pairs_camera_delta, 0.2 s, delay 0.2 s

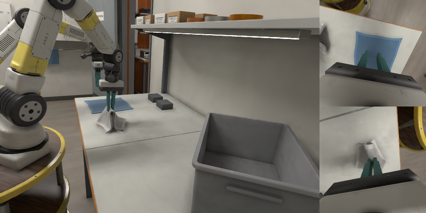R -249 11 1052, -11 95 30, -91 2 -41, 8. L -383 -137 1298, -6 94 33, -39 -33 86, 30. Camera 473, 6 -94 -33

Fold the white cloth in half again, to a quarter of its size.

R: position x=-80 y=-38 z=-20 rotation rx=-2.7 ry=-2.2 rz=+5.8 grip=-1 | L: position x=+0 y=+0 z=+0
